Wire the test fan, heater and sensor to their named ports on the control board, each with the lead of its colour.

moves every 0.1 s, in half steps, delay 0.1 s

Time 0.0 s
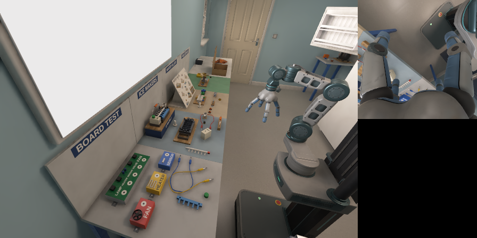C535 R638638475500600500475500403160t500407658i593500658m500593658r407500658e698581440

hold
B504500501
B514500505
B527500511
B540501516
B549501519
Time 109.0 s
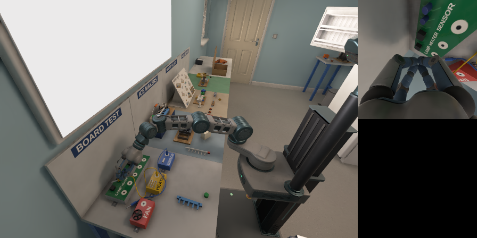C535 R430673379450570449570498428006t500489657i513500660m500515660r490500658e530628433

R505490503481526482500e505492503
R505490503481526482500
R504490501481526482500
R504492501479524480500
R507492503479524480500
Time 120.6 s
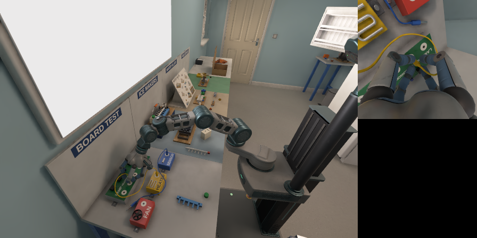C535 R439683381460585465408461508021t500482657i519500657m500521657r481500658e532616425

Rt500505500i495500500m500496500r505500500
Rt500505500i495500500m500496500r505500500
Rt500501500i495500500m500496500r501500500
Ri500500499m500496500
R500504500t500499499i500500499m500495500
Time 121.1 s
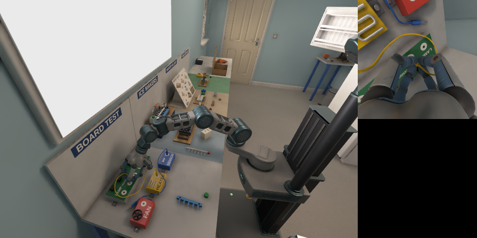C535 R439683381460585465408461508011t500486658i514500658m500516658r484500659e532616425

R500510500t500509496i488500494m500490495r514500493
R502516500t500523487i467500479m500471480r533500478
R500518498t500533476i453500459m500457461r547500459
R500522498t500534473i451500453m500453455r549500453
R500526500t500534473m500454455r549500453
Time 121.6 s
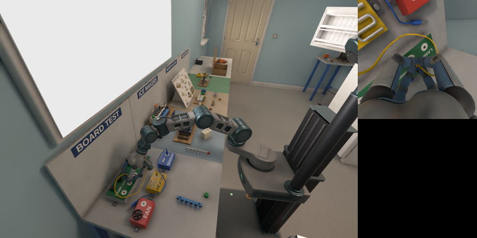C535 R439684381460584465409460508005t500489656i512500657m500513656r487500657e532616425

R500526500
hold
hold
hold
R500514498
R500518498
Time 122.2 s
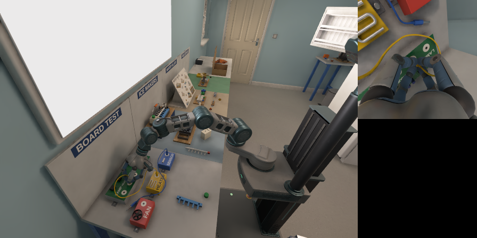C535 R439686381460585465409460508004t500489656i512500657m500513656r487500657e532617425

R500520498
R500518498
hold
hold
R500516498
R500514498
R500510498
R500508498
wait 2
R500504498t500529477i456500459m500458461r545500459
R500500498t500513490i475500481m500476482r526500481e500508502
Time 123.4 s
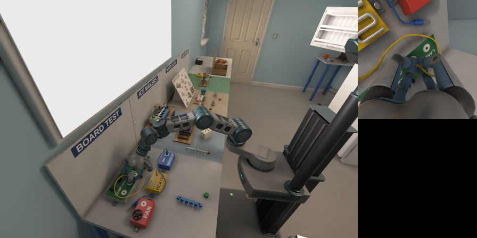C535 R439687381460585465409460508004t500489656i512500657m500513656r487500657e532617425

Rt500492499i503500497m500503497r498500496
R502498500t500485502i515500501m500514501r487500500
R507484505t500483503i516500502m500515502r486500501
R515466511t500489502i514500502m500513503r487500502
R520454516t500497500i505500501m500505501r495500501
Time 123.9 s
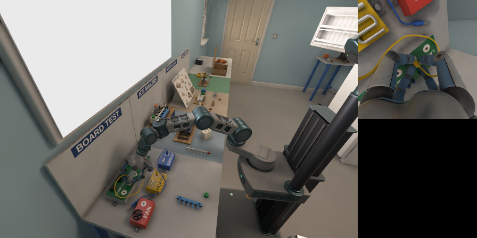C535 R440686381461585465408461508028t500476657i522500657m500523656r477500656e532617426

R526450515502498502500t500501500m500500501r500500501
R529446510516486509500i499500500m500499500r502500500
R532446507531474518500i499500500m500499500
R537448500537470520500
R540450497539470520500
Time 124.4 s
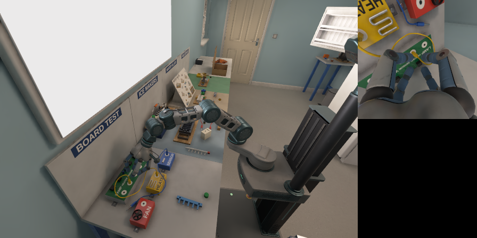C535 R446672385457586470411454495035t500473658i527500658m500527658r473500658e541607428

R543452490541468517500
R546458485543468517500
R549466481542468515500
R552472478544470515500
R555482473544470513500
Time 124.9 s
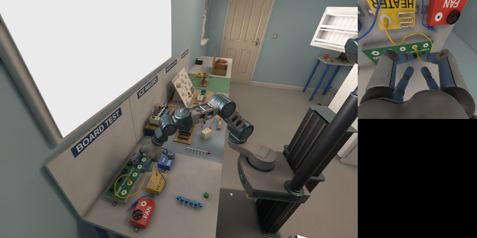C535 R458660383449585488428450452035t500473658i527500657m500527658r473500657e556597422

R559490470545470510500
R557500471545470510500
R556510469547472508500
R555518469548472505500
R553526470548472505500
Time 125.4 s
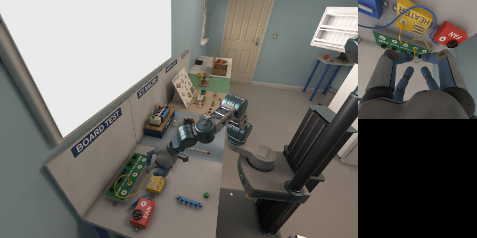C535 R475659375441580508453474415035t500473658i527500657m500527658r474500657e567592410

R549534472548472503500
R545540473548474502500e507520441
R539546475548474502500e506526437
R536552477547476500500e503530434
R529556483549476499500
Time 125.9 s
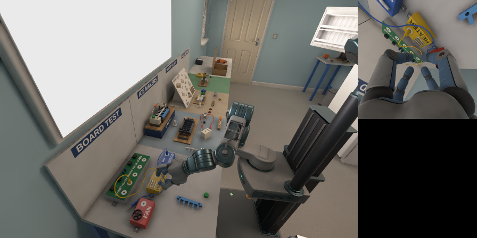C535 R487669369434571525478514404035t500473658i527500657m500527658r474500657e569596395

R521560485549478497500
R514560491548478495500
R509560496546480496500
R500552500532488497500
R493542504516494498500
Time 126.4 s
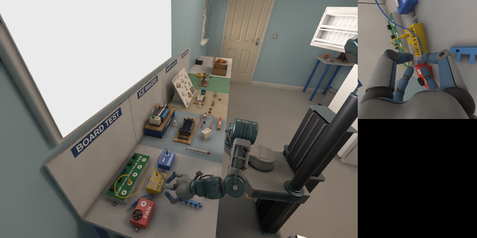C535 R491683366430559539496552415035t500473658i527500657m500527658r474500657e568605380

R482532510506498499500
R475526516
R475522516
R477518516
R482514512
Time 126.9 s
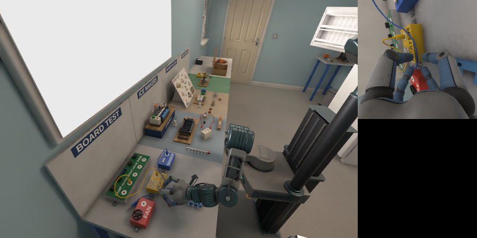C535 R486691369430557542499558419035t500473658i527500657m500527658r474500657e564611376

R485512507
R493506504
hold
R500500500
hold
hold
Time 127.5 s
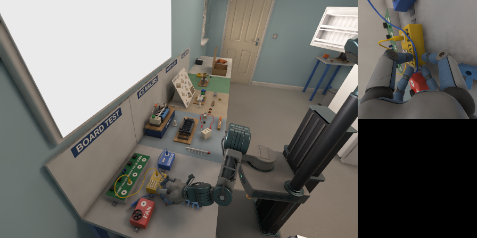C535 R483694371430557542499558419035t500473658i527500657m500527658r474500657e562612376

hold
Rt500505500i495500500m500495500r505500500
hold
Rt500505500i495500500m500495500r505500500
Rt500505500i495500500m500494500r505500500
Rt500505500i495500500m500495500r505500500
Rt500505500i495500500m500494500r505500500
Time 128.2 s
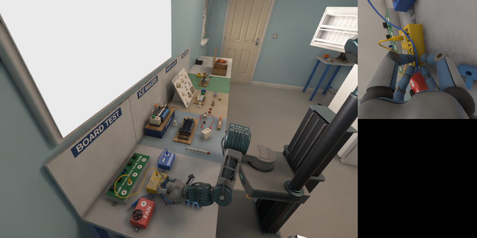C535 R483694371430557542499558419023t500479658i521500658m500521658r479500657e562612376

Rt500505500i495500500m500494500r505500500
Rt500505500i495500500m500494500r501500500
Rt500506500i495500500m500494500
Rt500506500i495500500m500494500
Rt500506500i495500500m500494500r499500500
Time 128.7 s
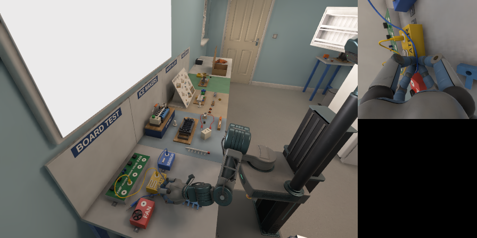C535 R483694371429557542499558419006t500487658i513500658m500512658r483500658e562612376

Rt500507499i494500500m500494500
Rt500508498i493500499m500493499
Rt500509498i492500499m500491499
Rt500509498i490500498m500492498
Rt500507497i493500497m500493497r503500499
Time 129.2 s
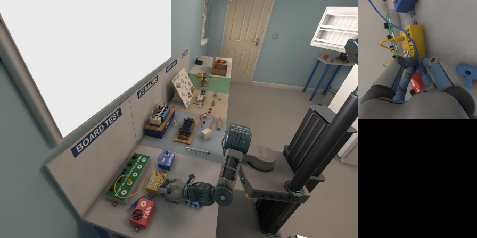C535 R483693371429557542498558419001t500490660i512500660m500509660r482500658e562612376

Rt500522487i471500481m500471481r525500487
Rt500535474i453500460m500453459r542500469
Rt500542464i445500442m500445441r548500454
Rt500540467i446500446m500447445r544500458
Rt500537470i448500450m500449449r541500463
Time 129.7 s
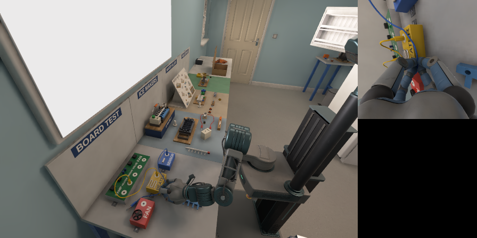C535 R483693371429557542498558419000t500493659i510500660m500507660r490500655e562612376

R496504501t500538469i448500448m500448447r541500461
R494502501i447500447m500448446r542500460
Rt500539468i447500446m500447445
R494502501t500539467i446500444m500447443r543500458
R494500501t500540466i446500443r544500457
R492498502
hold
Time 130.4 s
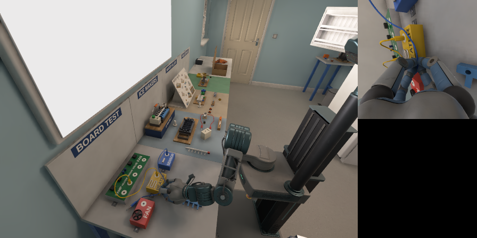C535 R483693371430557542499558419000t500493659i510500660m500507660r490500655e562612376

R493496504
R493494504
R493490504
R493488504
R491478504498500500500
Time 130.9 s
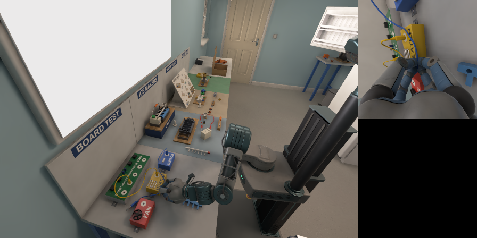C535 R483692371430558542500558419000t500493659i510500660m500507660r490500655e562611377

R488464503498502498500
R488452501494502493500t500538469i447500448m500448447r542500461
R487440495491502488500t500534474i452500457m500453456r537500469
R481432496488504482500t500532477i455500462m500455461r534500473
R479430497487504480500t500532476i454500460m500454460r535500472e488472529
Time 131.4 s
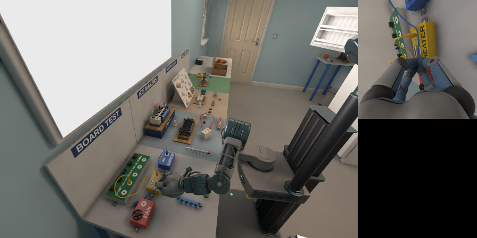C535 R480680371435565539502554416000t500493659i510500660m500507660r490500655e562604382

R479428497488504482500t500533476i453500459m500454459r536500471
R482426502488504482500t500534475i452500458m500453457r536500470
R486428503487504480500t500534474i451500457m500452456r537500469
R491428506487504480500t500535473i451500455m500452454r538500467
R494428510488506482500t500537471i449500451m500450450r540500464
